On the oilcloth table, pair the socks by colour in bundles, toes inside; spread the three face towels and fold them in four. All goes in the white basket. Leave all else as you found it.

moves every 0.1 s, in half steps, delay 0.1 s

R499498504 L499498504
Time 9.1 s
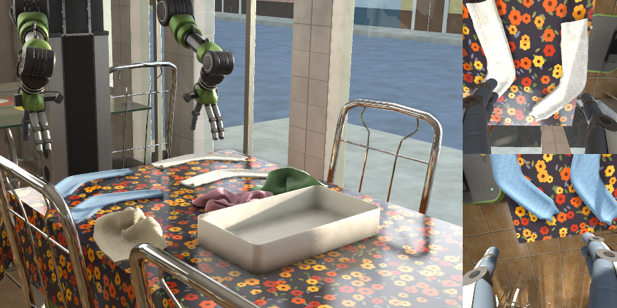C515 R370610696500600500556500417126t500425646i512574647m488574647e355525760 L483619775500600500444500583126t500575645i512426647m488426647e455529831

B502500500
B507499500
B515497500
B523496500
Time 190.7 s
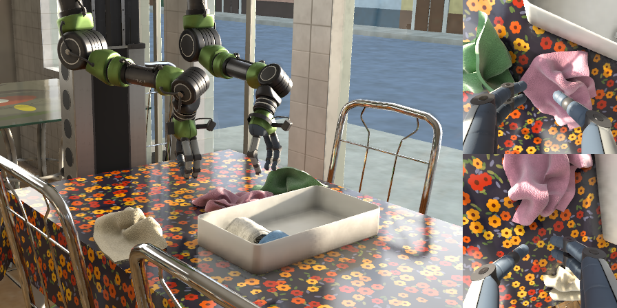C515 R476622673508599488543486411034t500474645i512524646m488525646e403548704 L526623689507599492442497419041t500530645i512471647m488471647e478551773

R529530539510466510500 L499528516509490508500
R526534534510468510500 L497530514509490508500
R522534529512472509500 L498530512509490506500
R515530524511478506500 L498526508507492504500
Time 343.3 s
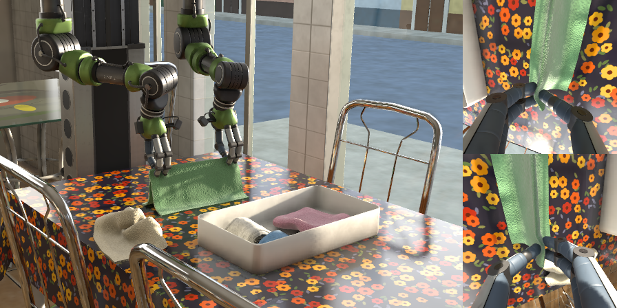C515 R457621673517595475555470422001t500493644i512512646m488510646e382551716 L503621705517596476444530578001t500506644i512487647m488490645e472551784

R521452468486500491500 L523452468486500491500
R524460462488500491500 L527460461488500491500
R529472459489500494500 L529472457489500492500
R527482457491500494500 L529482459491500494500
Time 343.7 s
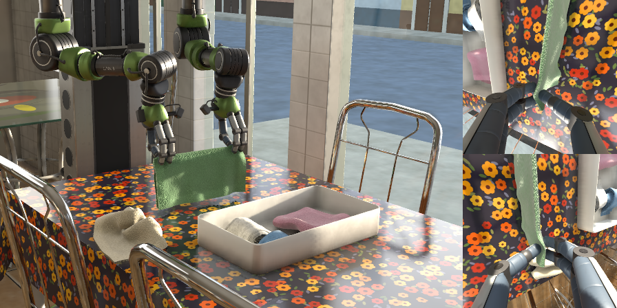C515 R460612668523591467553460426001t500494644i512512646m488511647e382551716 L507612699522592467446540575001t500506644i512487647m488490645e472551784

R524490464 L525490467
R518494475496500497500 L518494475496500497500
R509496486t500525485 L509496486
hold
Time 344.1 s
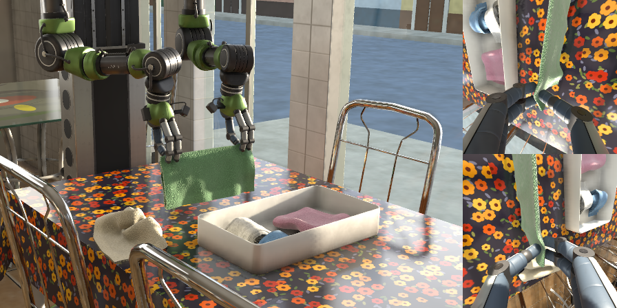C515 R465610661525590463552455427001t500494644i512512646m488511647e386551713 L511610692525590464448544573001t500506644i512487647m488490645e474551779

L500500500
L500500502
hold
hold
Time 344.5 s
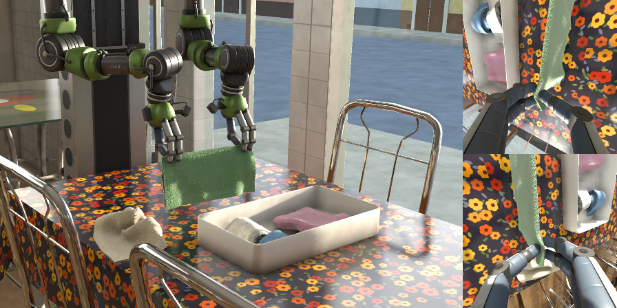C515 R466609660525589463552455428001t500494644i512512646m488511647e387551713 L512610691525590463448545573001t500506644i512487647m488490645e474551779

hold
hold
hold
hold
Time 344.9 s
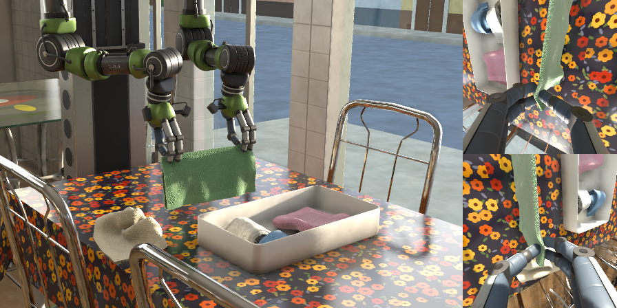C515 R466609660525589463552455428001t500494644i512512646m488511647e387551713 L512610691525590463448545573001t500506644i512487647m488490645e474551779

hold
hold
hold
hold
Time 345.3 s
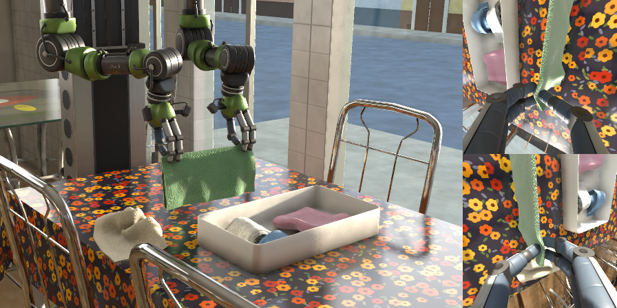C515 R466609660525589463552455428001t500494644i512512646m488511647e387551713 L512610691525590463448545573001t500506644i512487647m488490645e474551779

hold
R497508504 L497508505
R494520507 L494518509498500500500
R489534514 L490532516
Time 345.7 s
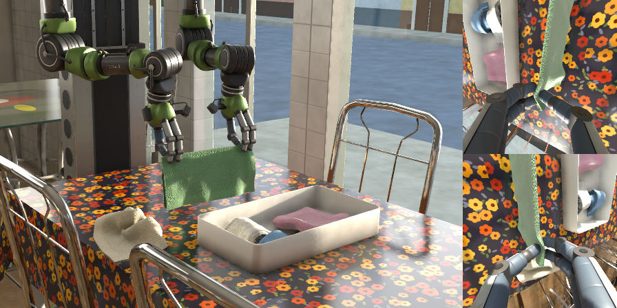C515 R466610660525589463552455428001t500494644i512512646m488511647e387551713 L512610691525590463448545573001t500506644i512487647m488490645e474551779

R484542519 L487540522498502500500
R480544528498502498500 L482544529498502500500
R474540535 L476540536
R471534541 L473534541
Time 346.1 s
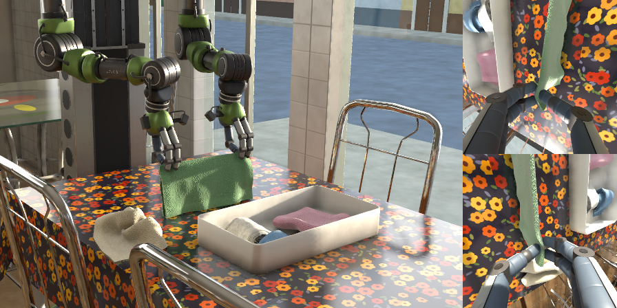C515 R464616663525589462552455427001t500494644i512512646m488511647e384551715 L510616694525589463448545573001t500506644i512487647m488490645e472551782

R469530542500500500500 L470530545
R471530543 L471530543
R471534543502500500500 L473532541
R471536539 L473536539502500500500
